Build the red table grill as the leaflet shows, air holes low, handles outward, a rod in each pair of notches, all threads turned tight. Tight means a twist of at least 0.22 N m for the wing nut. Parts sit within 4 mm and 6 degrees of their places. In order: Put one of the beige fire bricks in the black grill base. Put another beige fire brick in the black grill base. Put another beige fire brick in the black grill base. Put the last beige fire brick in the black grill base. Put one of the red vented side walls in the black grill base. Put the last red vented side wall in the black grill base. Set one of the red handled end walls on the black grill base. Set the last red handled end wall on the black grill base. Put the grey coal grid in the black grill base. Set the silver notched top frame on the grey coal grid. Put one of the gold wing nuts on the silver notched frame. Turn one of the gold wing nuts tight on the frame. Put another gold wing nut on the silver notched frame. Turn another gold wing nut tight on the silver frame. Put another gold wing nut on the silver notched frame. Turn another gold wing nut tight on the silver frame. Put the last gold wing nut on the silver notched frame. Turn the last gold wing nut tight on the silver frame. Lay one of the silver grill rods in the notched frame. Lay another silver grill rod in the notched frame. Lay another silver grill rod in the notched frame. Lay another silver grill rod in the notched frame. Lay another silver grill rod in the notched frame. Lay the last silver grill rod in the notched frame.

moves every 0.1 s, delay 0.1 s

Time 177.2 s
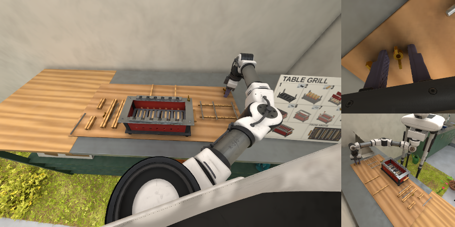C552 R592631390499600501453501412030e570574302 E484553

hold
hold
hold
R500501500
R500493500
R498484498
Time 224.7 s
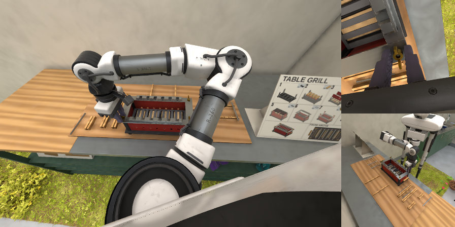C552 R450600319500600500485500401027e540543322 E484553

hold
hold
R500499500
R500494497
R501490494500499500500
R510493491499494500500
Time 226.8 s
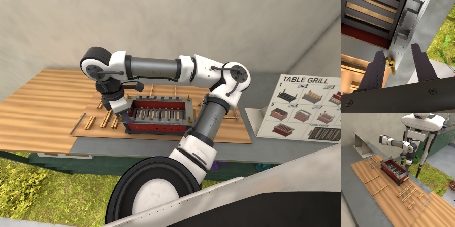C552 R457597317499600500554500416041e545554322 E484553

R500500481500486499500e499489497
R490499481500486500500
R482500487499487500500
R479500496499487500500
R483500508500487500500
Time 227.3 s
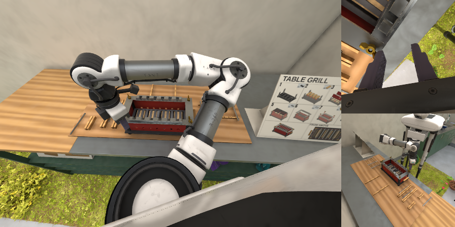C552 R454597310500600499573500432040e543551323 E484553

R490500518500487500500
R499500524500487500500
R509501526500487500500e512505495
R518501521500487500500e521497487
R522500513501487500500e523500486
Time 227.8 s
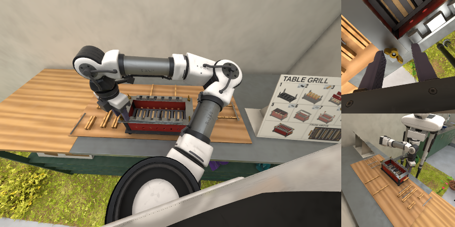C552 R453597320500600499588499452040e540554325 E484553

R520499500501487500500e520505489
R516500489500487500500e516498488
R508500482500487500500e509488489
R498499478500486500500e499489497
R489499482500486500500
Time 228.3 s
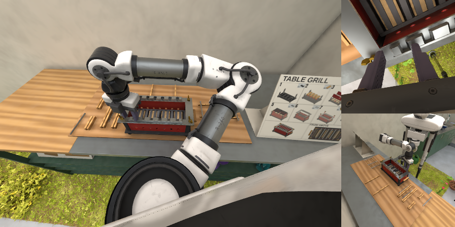C552 R460597317500600500597500476040e549552318 E484553

R483500490500487500500
R481501502499487500500
R482501512499487500500
R488500522500487500500
R497500528500486500500
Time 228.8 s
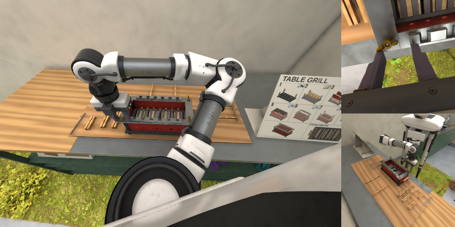C552 R452597316500600499600500501039e541552324 E484553

R506501526500487501500e508503496
R514501519500487501500e517494488
R519499507501487500500e518498488
R519499496501487499500e517503490
R515500486500487500500
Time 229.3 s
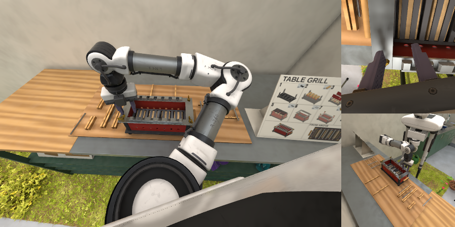C552 R457597325499600499596501526040e546554322 E484553

R507500480500487500500
R497500480500487499500
R488500485500487500500
R481500495499486500500
R478500504499486500500
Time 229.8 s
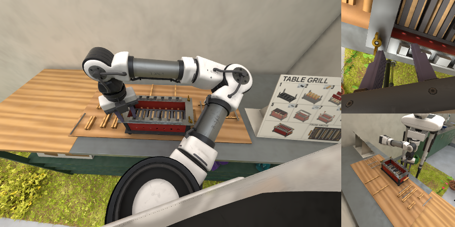C552 R457597317500600500587500549039e547555322 E484553

R480500515500487500500e482490508
R485501520500488500500e490485502
R492500506500493500500
R498500489
R501499488
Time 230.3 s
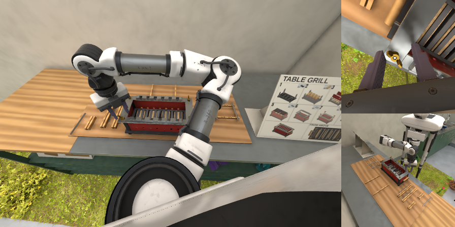C552 R449597321500600499576500565040e539551325 E484553

hold
hold
hold
R500506500500500501500
R499512500500499501460
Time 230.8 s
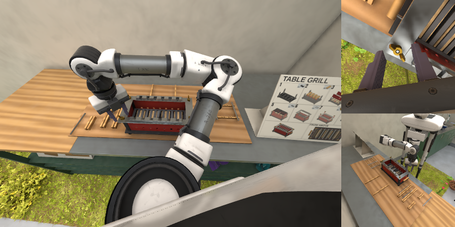C552 R450597319500600499576500565040e539551325 E484553

R500509500
R500503500
hold
hold
hold
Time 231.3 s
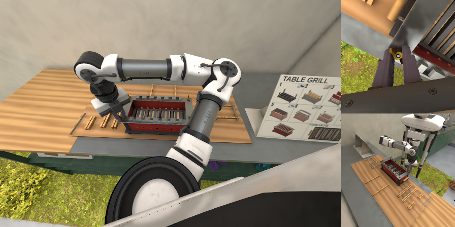C552 R450600319499600499575501566013e539553326 E484553

R500500500501503500500
R500500500500515500500
R500500500500528500500
R500500500500538500500
R500500500500544500500
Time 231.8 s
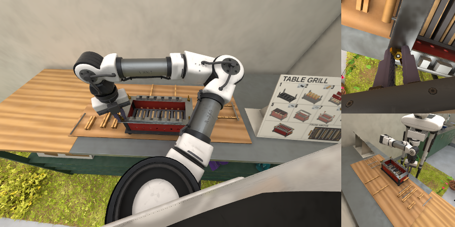C552 R450600319499600500591501541012e539550325 E484553

R500500500500547500500e501486494
R500500500500548500500e501493497
R500500500500548500500e500500500
R500500500500548500500e500500500
R500500500500548500500e500502501
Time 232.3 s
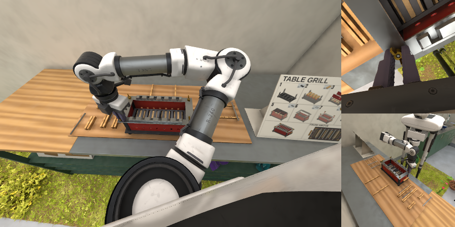C552 R450600319500600500589500455012e540545322 E484553

R500500500500547501500e501501500
R500499500500538501500
R500499500500526500500
R500499500500514500500
R500499500500506500500
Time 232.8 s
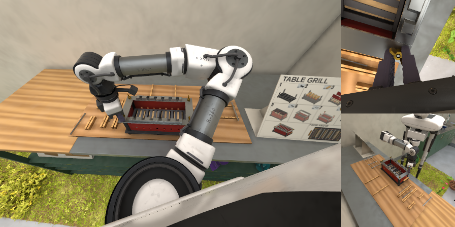C552 R450600319500600500543500410013e540543322 E484553

hold
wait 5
R500499500500501500517
hold
hold
hold
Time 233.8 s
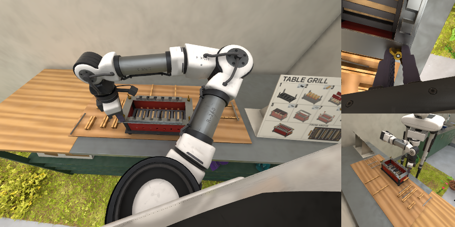C552 R450600319500600499542500409015e540543321 E484553

hold
hold
R500495500
R500486500e501501500
R497476501500497500521e497502503
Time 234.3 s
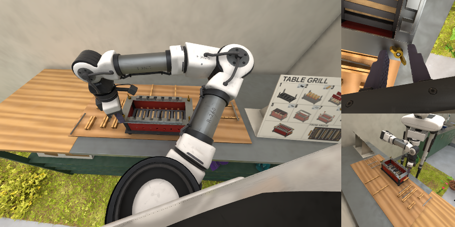C552 R450598319500600500541500409030e540542321 E484553

R492467503500490500500e491498505
R484474505500479500500
R476493508500468500500
R471512510500463500500
R470525510500462500500
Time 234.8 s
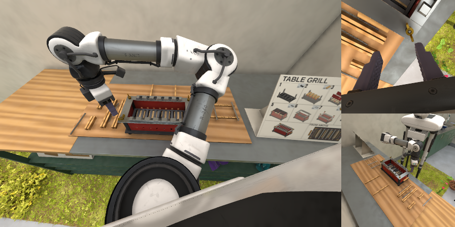C552 R441588322499600499571500430051e532544326 E484553

R471533509500463500500
R473541509500465500500
R477546508501471500500
R483548506501478500500
R489542503500485501500
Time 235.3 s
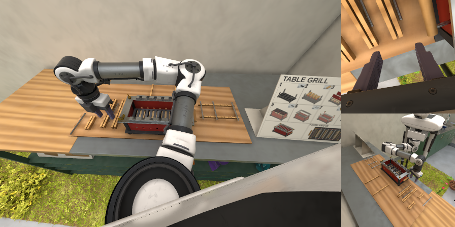C552 R427609326500600499599500485051e517559335 E484553

R494531501500493501500
R498518501
R500507500501500500500
hold
R500499500500500500500
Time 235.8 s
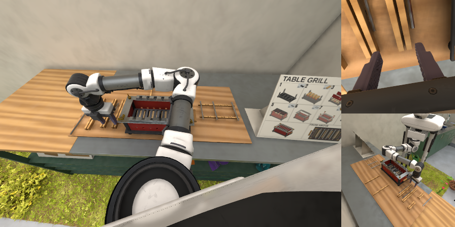C552 R425621327500600500600500495051e515566337 E484553

hold
R500503502
R500509504
R500515504
R500518503
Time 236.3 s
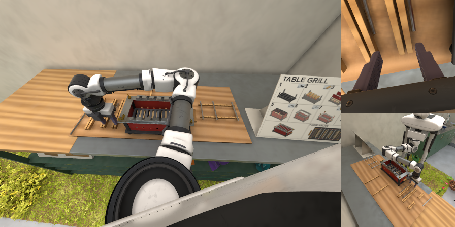C552 R425623328500600499600500495051e515567337 E484553

R500517501
R500513500
R501509499
R500504500
hold
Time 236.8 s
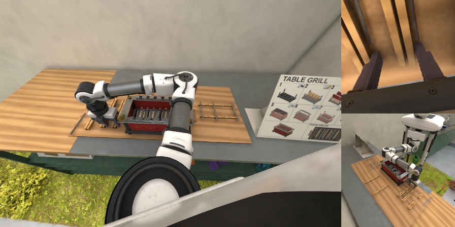C552 R425631328500600499600500495051e515571337 E484553

hold
hold
R501500505
R501500511
R501500517
R501500520
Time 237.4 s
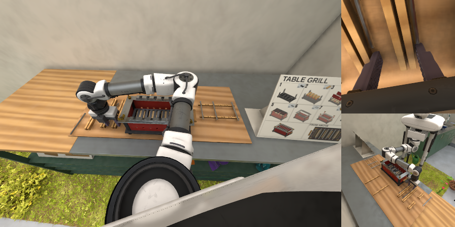C552 R425630331499600499600500495051e515571337 E484553

R501500521
R501500520
R501500520
R501500521
R501500521
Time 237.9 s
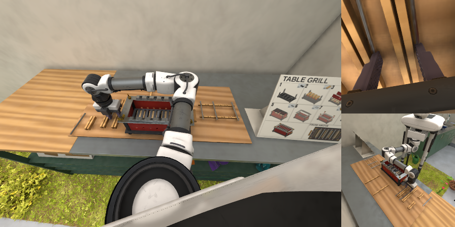C552 R425630342499600499600501495051e516571337 E484553

R501500521
R501500521
R501500520
R501500520
R501500521
